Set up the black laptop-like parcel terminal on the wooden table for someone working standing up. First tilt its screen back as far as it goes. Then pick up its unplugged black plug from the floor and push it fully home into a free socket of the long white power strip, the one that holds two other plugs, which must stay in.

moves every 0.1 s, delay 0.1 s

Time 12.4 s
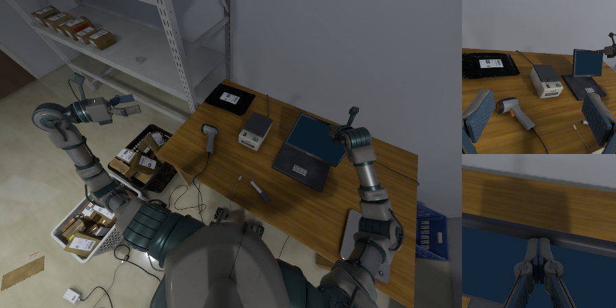C562 R620651363520568570596500473000e623641251 L417598353581525552558472423096e377653286 E523562

R504502505
R505503505
R505503505
R505504506
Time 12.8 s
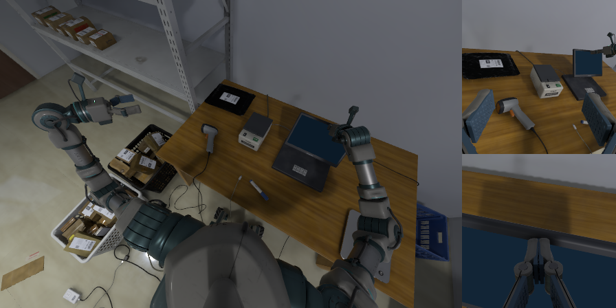C562 R621652365520568570596500473000e623641252 L417598353581525553558472423096e377654286 E523562

R506506507
R501500499500500500500
hold
hold
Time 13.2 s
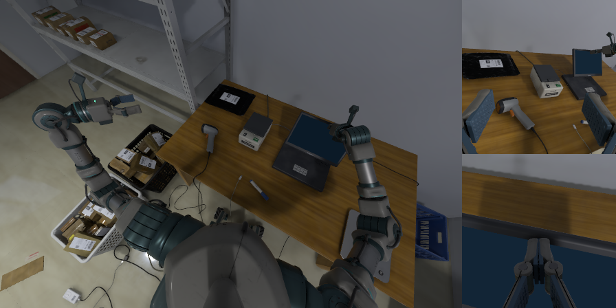C562 R622652365520569570596500473000e623641253 L417599353581525552558472423096e378654286 E523562

R503501502
hold
hold
R501499497
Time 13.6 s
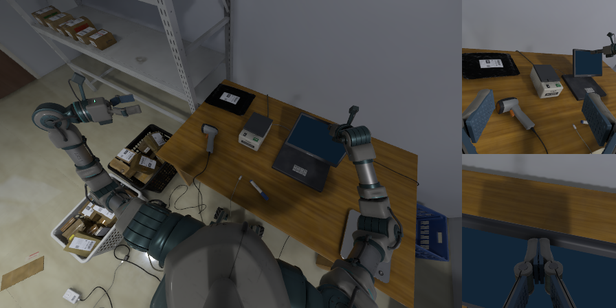C562 R622651365520569570596500473000e623641253 L417598353581525552558472423096e378653286 E523562

R499496490
R496492480
R493486472
R491484466
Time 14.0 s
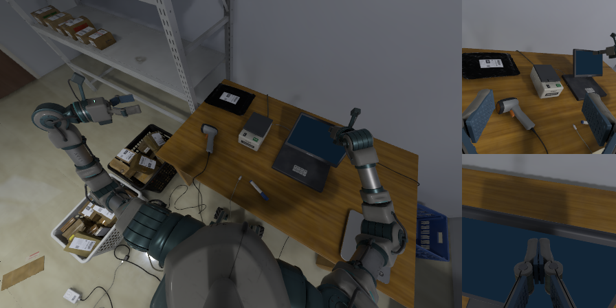C563 R620649358520568570596499473000e624641248 L417598352581525552558472423096e377653285 E523562

R490483463
R490484463
R491485466
R493488474
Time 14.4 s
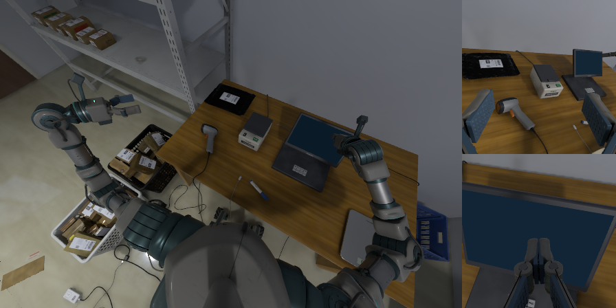C563 R616643343520568570596499473000e629640239 L417598352581525552558472423096e377653285 E523562

R495491482
R497495490
hold
hold
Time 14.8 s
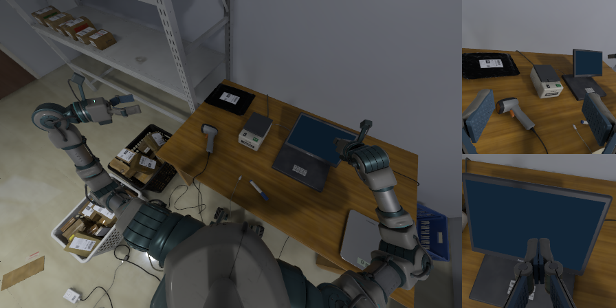C563 R613640337520568570596500473000e631638234 L417598353581525552558472423096e377654285 E523562

hold
E506500
E524501
E551502
E581503
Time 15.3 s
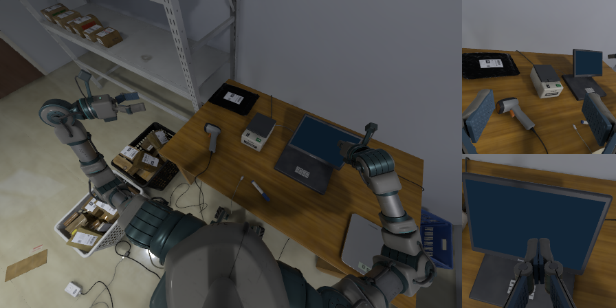C563 R619640331524568569595500468000e631638227 L423598357584525548554472420096e380653292 E526562

E610504
E633505
E650506
E659507
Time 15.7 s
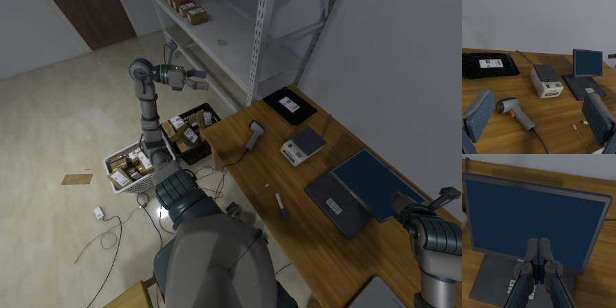C564 R651640265553568550569500428000e613638167 L489598379597525504511472405096e421653341 E554563

E660507
E652506
R499499498 E636505
E613504
